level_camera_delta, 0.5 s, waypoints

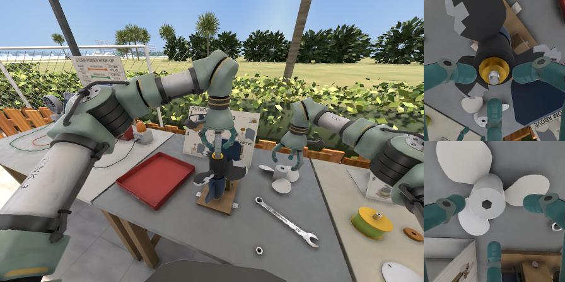R 334 408 491, 0 100 0, -74 0 -68, 70, tips 0 -43 145, 37 22 145, -38 22 145. L 19 273 387, 0 100 0, -85 0 53, 42, tips 0 29 133, 25 -15 133, -25 -14 133. Base. Camera 534, 0 52 85, 100 0 0

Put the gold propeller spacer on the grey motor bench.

R500500500501498499499t500500500i499500501m500500500 L500520500500500500499t500500500i500501500m501500500 B500500500
